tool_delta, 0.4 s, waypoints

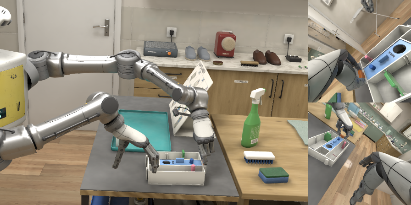R -24 625 1168, 2 100 0, 100 -2 -4, 104, tips 9 -10 133, 25 112 135, 7 113 135, -11 113 131. L 225 685 1354, 22 98 -1, -8 3 100, 13, tips 15 -30 133, 16 -71 135, 7 -48 67, -11 -47 60. Base. Camera 760, 2 33 94, 100 -6 0

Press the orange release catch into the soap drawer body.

R500500500t500500500i500500500r500500500 L501500504500500500499t500501500i500499500m500500500r500501501 B500500500
